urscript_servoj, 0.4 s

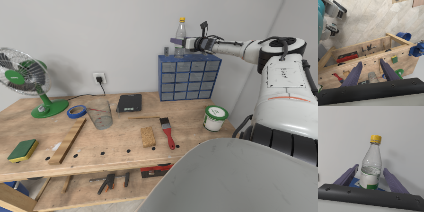R joints -10 105 -5 57 42 14 -111, 565 -814 405, 94 -35 0, -35 -94 0, 94. L joints 125 43 -80 128 -71 88 -140, 355 99 316, 38 -18 -91, 72 67 18, 66. Torso joints 407. Camera 125 -68 511, 51 -63 -59, -78 -63 0
servoj([-0.1827, 1.8296, -0.0931, 0.9886, 0.7297, 0.2418, -1.9447]) # right
rq_move(67) # right
servoj([2.1818, 0.7543, -1.4018, 2.2370, -1.2422, 1.5416, -2.4474]) # left
rq_move(123) # left
set_torso([0.407])

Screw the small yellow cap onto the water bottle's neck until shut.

servoj([0.3872, 1.8466, -0.5931, 1.1946, 0.7660, 0.1790, -2.0373]) # right
rq_move(34) # right
servoj([2.1840, 0.7542, -1.3998, 2.2341, -1.2390, 1.5440, -2.4492]) # left
set_torso([0.406])
